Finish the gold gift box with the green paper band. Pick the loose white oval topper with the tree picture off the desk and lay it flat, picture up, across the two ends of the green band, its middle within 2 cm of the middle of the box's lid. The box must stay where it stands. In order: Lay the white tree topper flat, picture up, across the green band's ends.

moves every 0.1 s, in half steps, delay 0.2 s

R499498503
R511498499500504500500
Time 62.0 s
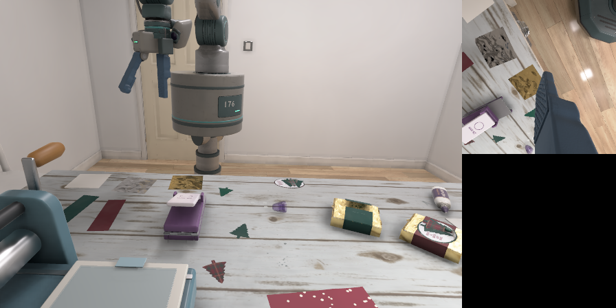C520 R453529435500600500571500571090e466398502

R529500495500512500500
R555504489500524500500
R576508482501536497500
R598512476501552497500
R612518473501566497500
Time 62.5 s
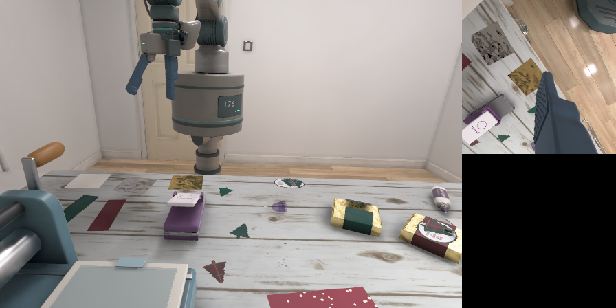C520 R463530432500600501581499559090e471399500

R615520472500572496500
R612522473499576494500
R606522474499578494500
R602524476500578496500
R599526475498576496500
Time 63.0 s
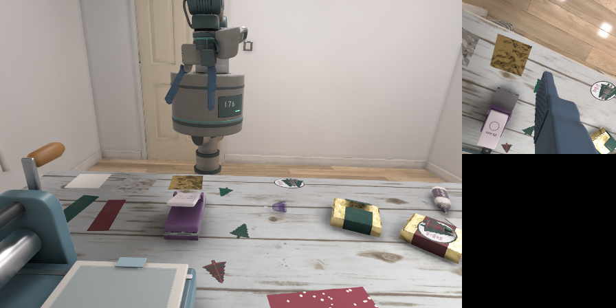C520 R488536425503600501600497507090e481404495

R598528473497576495500
R597528474496578496500
R596530477496578496500
R598534478496576497500
R599538475496576496500
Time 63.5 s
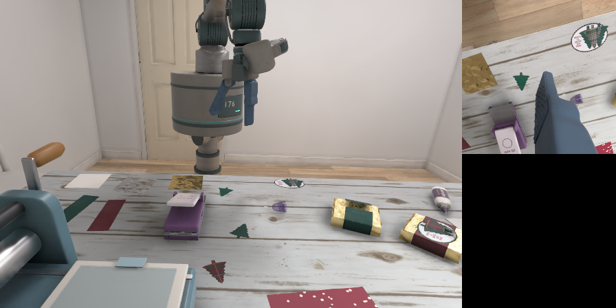C520 R516544418505600496578494437090e497414489

R601542474496578497500
R605548473496578497500
R599550475496570497500
R586550480495556498500
R565542483496542500500
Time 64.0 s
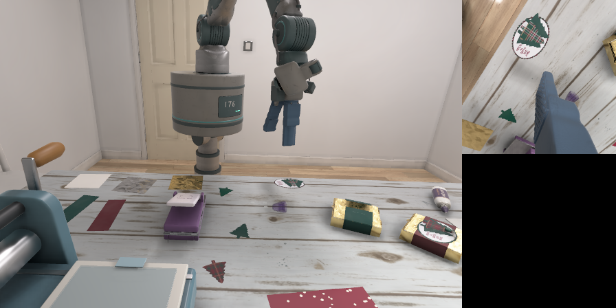C520 R539555412502600492528491404090e510425485

R548534489497530499500
R530522494497518499500
R516512496497510499500
R507504501
hold
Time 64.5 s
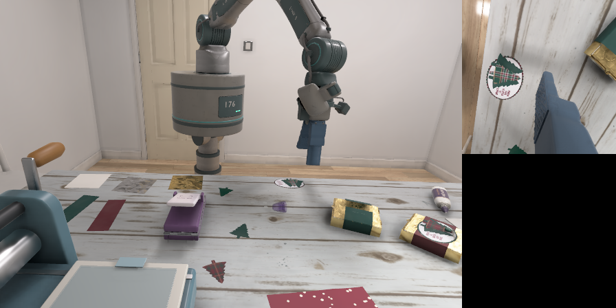C520 R553565408499599489499489401090e521440482

hold
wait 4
R499494503
hold
hold
R500496504
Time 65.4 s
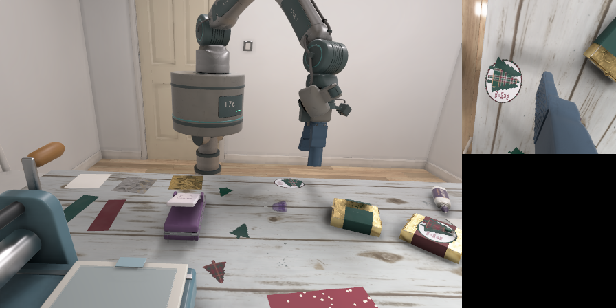C520 R554565408500599489498489401090e521440482

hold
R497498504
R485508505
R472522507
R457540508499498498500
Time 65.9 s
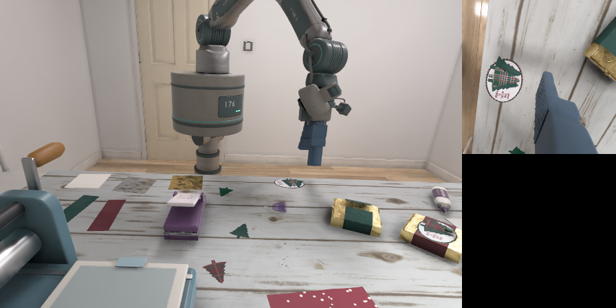C520 R553565408500599489498489401090e521440482

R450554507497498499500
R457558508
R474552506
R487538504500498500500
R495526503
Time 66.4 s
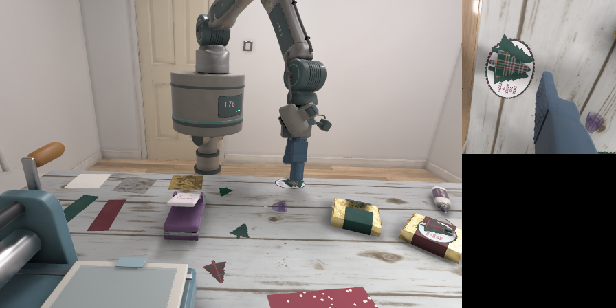C520 R543577410500599488499488401090e517443479

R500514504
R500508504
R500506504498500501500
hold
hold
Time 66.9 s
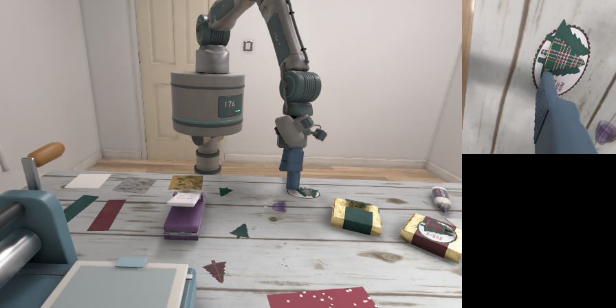C520 R542582410501599488500488401090e517447478

R504490498
R508476489
R518466464503500501500
R527472446
R528494444
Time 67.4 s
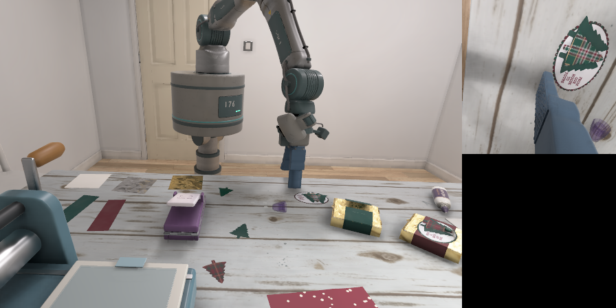C520 R543580408500599487500487401090e517447478

R524512454
R514520475
R506518490499500498500
R501512502
R499508503
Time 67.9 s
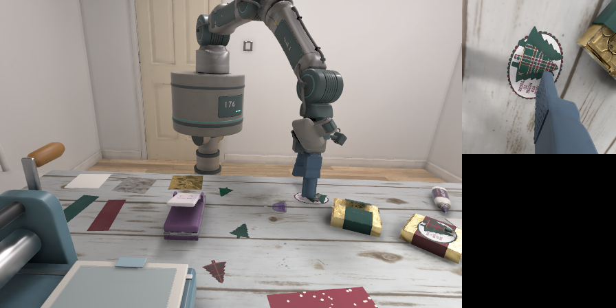C520 R549582396500599489500489401090e518462475

hold
hold
R499490503
R501478502
R504468494
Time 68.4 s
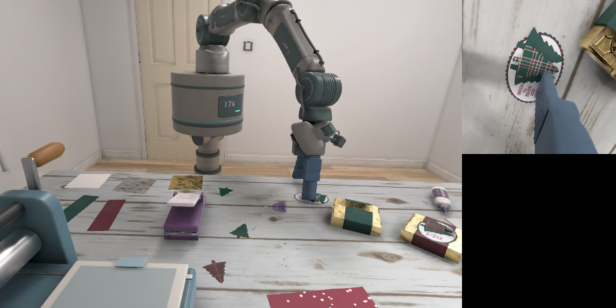C520 R549582396501599489500489401090e518462475

R508470485
R512486474
R513502471
R510514479
R506518490
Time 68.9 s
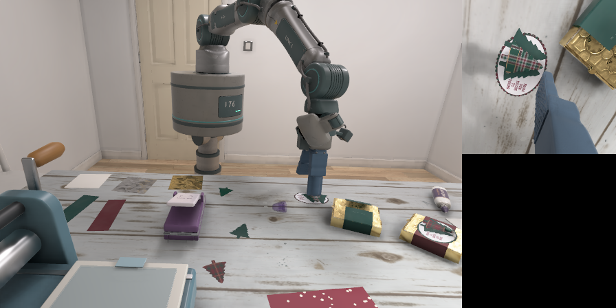C520 R551578391500599489500489401090e518467475

R502518499
R501514502
R499508503
R500504504
R500500504
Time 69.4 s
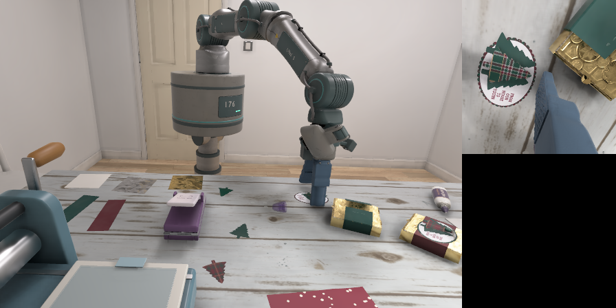C520 R552583389500599489500489401090e519474475

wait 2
R500500509
R499500516
R499500521
R500502522
R500502527
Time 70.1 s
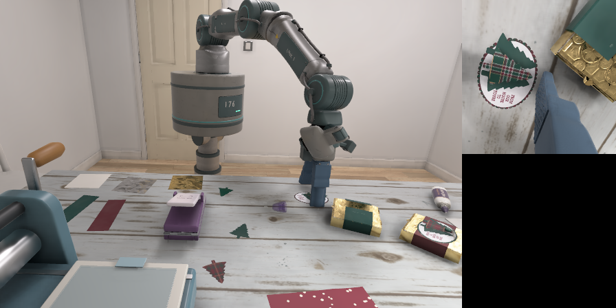C520 R552583390500599488500488401090e519471475

R500502536
R501502551
R502502562
R501502569
R500502567500502500489
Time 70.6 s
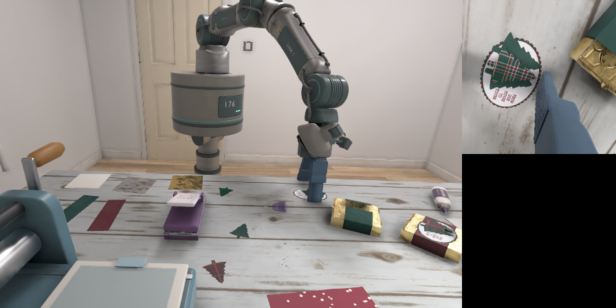C520 R552583397500599488500488401090e520460476

R501504564496502500500
R499504561487500502481
R500504554486500503500
R500504540487500500500
R500504531493500499500
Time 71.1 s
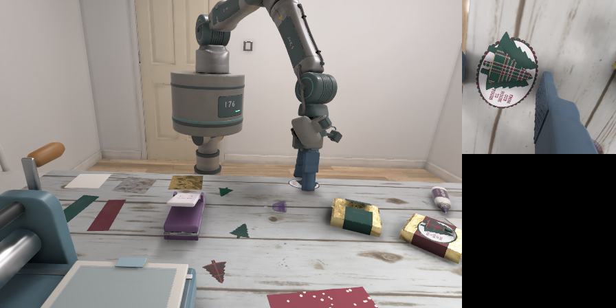C520 R552583412500598482500482402071e524447481

R501504524497500499500
hold
R501504511500502500497
R500504509502502499497
R500504509502500499497
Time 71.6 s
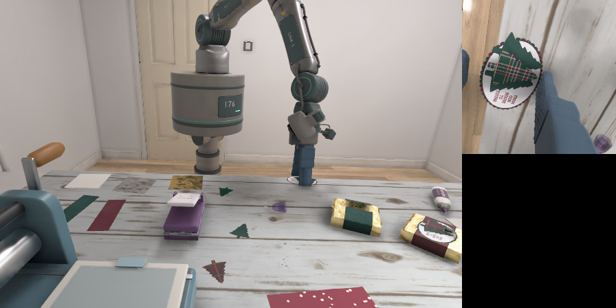C520 R552583416500597476500476403071e525443483

hold
hold
R501504506502502499488
hold
hold
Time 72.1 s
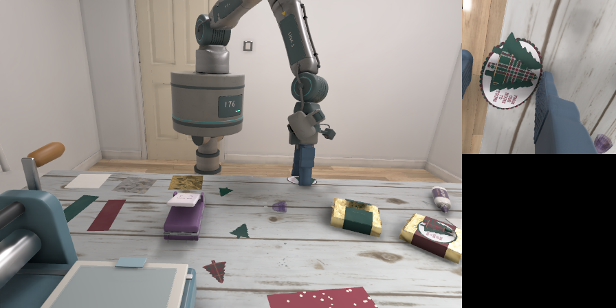C520 R552583416500597476500476403063e525443483

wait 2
R501496506
R501484506
R504464498500500500500
R506446486500498500500
R512442474498492501500
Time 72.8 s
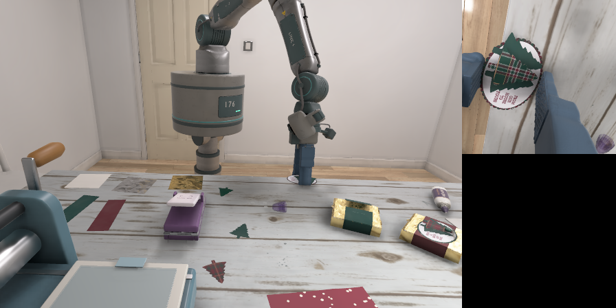C520 R552582417500597477500477403057e525443483

R518448464496486502500
R518462469496484502500
R513476476496484502500
R505486488
hold
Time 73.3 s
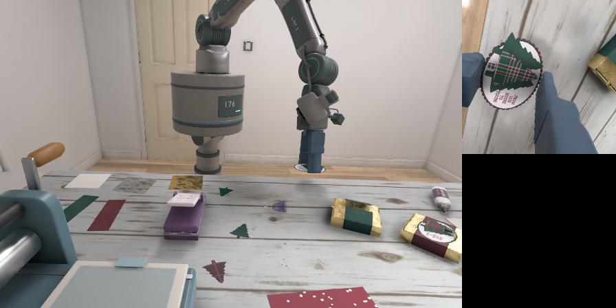C520 R556570410501597475509475404057e524438484

hold
hold
R506490490496490500500
R514482475494478501500
R521474461492464502500
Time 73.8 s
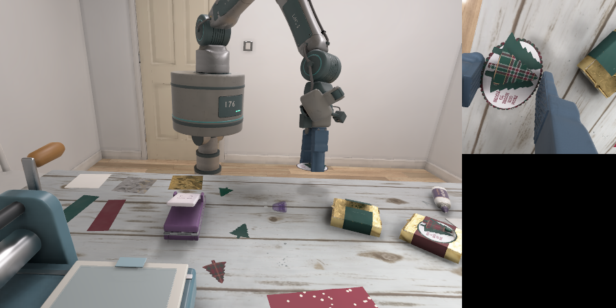C520 R557569408502596474514474405057e523438484

R524474454489454501500
R526476449487446500500
R528478448484440499500
R529480446483436497500
R531484445484436495500
